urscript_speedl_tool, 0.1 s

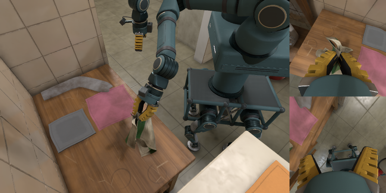R -33 474 758, 0 100 0, 16 0 99, 87. L -33 521 359, -47 73 -49, -73 0 69, 2. Camera 1231, -2 76 65, 100 3 0

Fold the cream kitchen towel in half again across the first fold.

speedl(in_tool([0.000, 0.000, 0.000, 0.00, 0.00, 0.00]), a=5) # right
rq_move(1) # right
speedl(in_tool([0.076, -0.015, -0.052, 0.13, 0.10, -0.12]), a=5) # left
rq_move(249) # left
